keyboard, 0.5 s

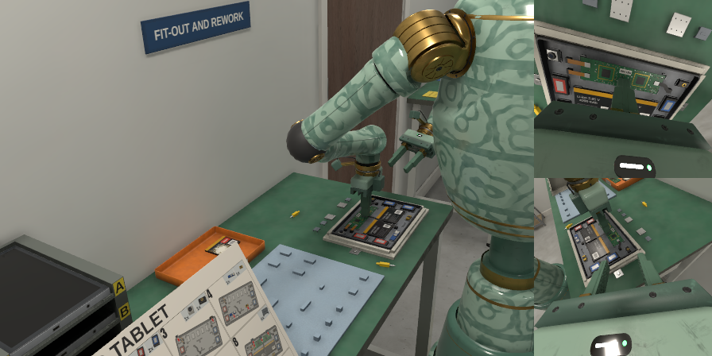R 367 612 1389, -71 51 -49, -57 -1 82, 50. L 240 682 1242, -1 100 1, 55 0 84, 0. Base. Camera 717, -2 41 91, 100 5 0

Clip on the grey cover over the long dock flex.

L> a43 r28 s11 z24
